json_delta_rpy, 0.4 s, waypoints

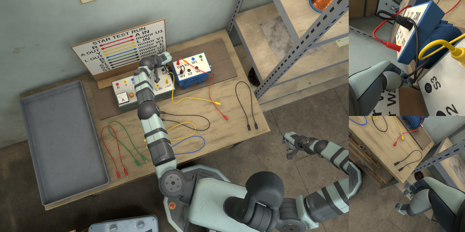R 383 -255 971, -29 -16 -94, 81 49 -33, 17, tips 13 19 104, 12 60 105, 6 36 62, -8 34 55. L 669 416 926, 26 10 -96, -72 68 -12, 0, tips 9 -39 104, 16 -42 105, 5 -38 58, -9 -34 51. Base. Camera 79 207 2268, 23 6 -97, 26 -97 0

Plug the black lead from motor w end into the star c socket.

{"right": {"position": {"x": 0.2, "y": -0.1, "z": 0.1}, "thumb": {"thumb_x": 0.2, "thumb_y": 0.1, "thumb_z": 0.0}, "index": {"index_x": 0.0, "index_y": 0.5, "index_z": 0.0}, "middle": {"middle_x": 0.0, "middle_y": 0.1, "middle_z": 0.2}, "ring": {"ring_x": 0.0, "ring_y": 0.8, "ring_z": -0.4}}, "left": {"position": {"x": -3.4, "y": -0.9, "z": 14.2}, "rotation": {"roll": 0.0, "pitch": 0.1, "yaw": -0.1}, "thumb": {"thumb_x": 5.3, "thumb_y": -17.4, "thumb_z": -6.7}, "index": {"index_x": 0.2, "index_y": 14.8, "index_z": -6.8}, "middle": {"middle_x": 0.0, "middle_y": -0.2, "middle_z": -3.5}, "ring": {"ring_x": 0.0, "ring_y": -1.0, "ring_z": -2.9}}}
